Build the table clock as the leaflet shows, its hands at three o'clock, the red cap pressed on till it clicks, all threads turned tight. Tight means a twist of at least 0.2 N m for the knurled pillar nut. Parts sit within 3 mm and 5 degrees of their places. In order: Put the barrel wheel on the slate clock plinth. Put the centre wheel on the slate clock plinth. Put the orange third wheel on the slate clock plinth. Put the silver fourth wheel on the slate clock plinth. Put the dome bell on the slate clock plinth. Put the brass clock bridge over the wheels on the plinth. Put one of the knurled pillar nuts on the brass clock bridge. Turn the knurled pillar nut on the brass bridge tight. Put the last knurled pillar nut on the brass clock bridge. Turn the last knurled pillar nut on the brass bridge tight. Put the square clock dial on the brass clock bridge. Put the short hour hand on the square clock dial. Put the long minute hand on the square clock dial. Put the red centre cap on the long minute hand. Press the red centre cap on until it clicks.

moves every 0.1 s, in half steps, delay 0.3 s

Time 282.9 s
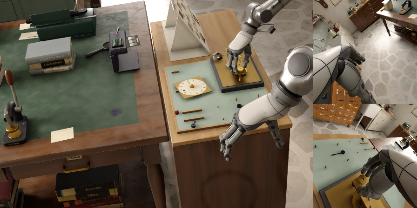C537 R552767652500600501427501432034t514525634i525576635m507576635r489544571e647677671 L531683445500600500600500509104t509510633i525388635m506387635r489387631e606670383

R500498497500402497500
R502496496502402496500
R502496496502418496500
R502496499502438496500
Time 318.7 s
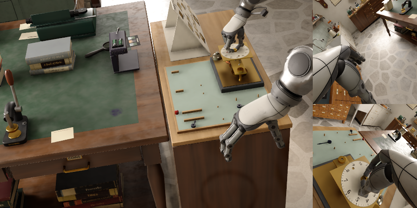C537 R550761674503600500414503449002t518538622i519565622m507549568r489546561e651687671 L531683445500600500600500509104t509510633i525388635m506387635r489387631e606670383

R503528498t503527486
R502532499t503527486
R503528498t503527486
R503518498t503527486
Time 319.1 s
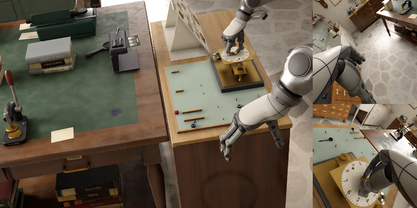C537 R550766674503600501415503448002t518538622i519565622m507549568r489546561e650691671 L531683445500600500600500509104t509510633i525388635m506387635r489387631e606670383

R502508499501500502500t503527486
Rt503527486
Rt503527487
Rt503527486
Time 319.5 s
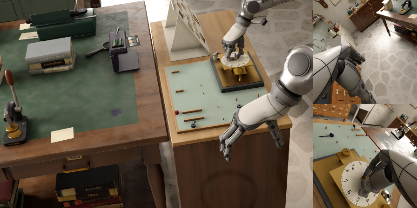C537 R549771674503600501415503448002t518538622i519565622m507549568r489546561e650695671 L531683445500600500600500509104t509510633i525388635m506387635r489387631e606670383

Rt503527487
Rt501514494i502487494
Rt500499500i500499500
Ri500501500
hold
Rt500500499i500501500
Rt500499500i500501501
Rt499495500i499505501m500500501r500500501
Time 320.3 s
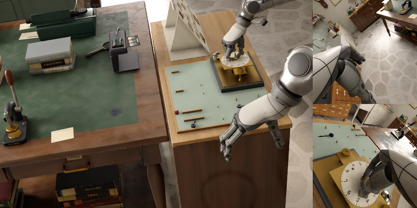C537 R549771674503600501415503448005t517536622i519566622m507549568r489546561e650695671 L531683445500600500600500509104t509510633i525388635m506387635r489387631e606670383

Rt499493500i499508501m500499505r500498505
Ri498510502m500498508r500499506
R503500498t499497500i498509502m500498508r500499506
Ri498508503m500500506r500499505
Rm500500504r500499504
Ri499506503r500499503
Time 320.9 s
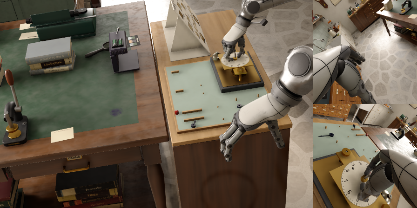C537 R550771674503600501415503448013t516529622i518571622m507547575r489545566e650695671 L531683445500600500600500509104t509510633i525388635m506387635r489387631e606670383

Ri499506503
hold
R502490499i499503501
R502466499t500504499i500497499r500500499
R497448490t501511497i502487495m500500497r500500497e498462504
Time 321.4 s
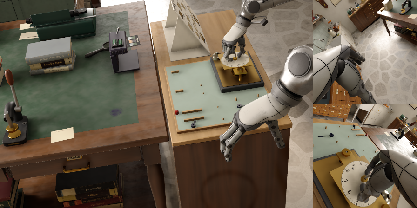C537 R550770674502600501415503448015t516529622i518573623m507547580r489543571e650695671 L531683445500600500600500509104t509510633i525388635m506387635r489387631e606670383

R489446471500502500500t501518495i503480492e490462503
R472464449498506501500t499497502i499502502m500500501r500500502e484482499
R457494425498508501500t498491503i498508504r500500503
R447516412500508503500
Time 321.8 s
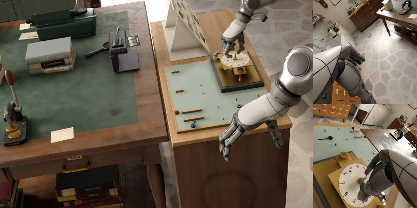C537 R548763673503600502414503448005t517536620i519567621m507547578r489543569e650688671 L531683445500600500600500509104t509510633i525388635m506387635r489387631e607670383

R445522409498508504500
R447522408498508504500
R447522408498510504500
R447522408499510506500
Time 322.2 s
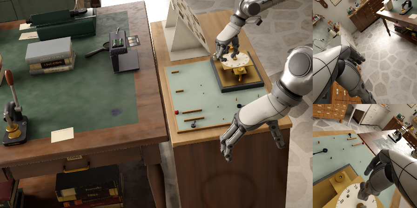C537 R538763656502600501412502453012t516531622i518571623m507547580r489543571e643693670 L531683445500600500600500509104t509510633i525388635m506387635r489387631e606670383

R447524408501508504500
R445524409500508503500
R445524409498510504500
R447524408499510506500
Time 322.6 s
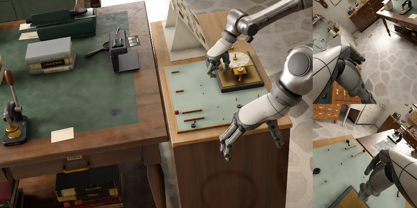C537 R526768637500600499408500460012t516530622i518571623m507547580r489543572e632706665 L531683445500600500600500509104t509510633i525388635m506387635r489387631e606670383

R447524408501508504500
R447524408501508504500
R448524409501510504500
R452522418500508503500
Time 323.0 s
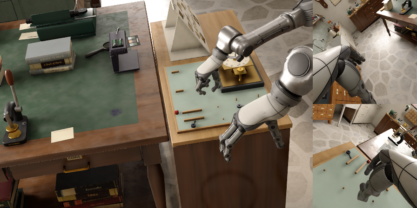C537 R513774617499600498406498466012t516530622i518571623m507547580r489543572e619721654 L531683445500600500600500509104t509510633i525388635m506387635r489387631e606670383

R459518431500506503500
R475512453500504503500
R492504479
R502500496501502502500
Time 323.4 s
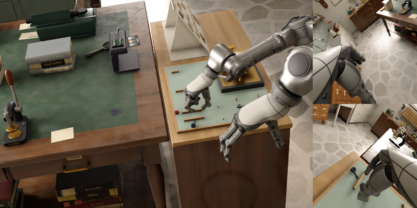C537 R502779598497600498404497472012t516530622i518571623m507547580r489543572e608731640 L531683445500600500600500509104t509510633i525388635m506387635r489387631e606670383

hold
hold
R498512494500504500500
R495526486500508500500
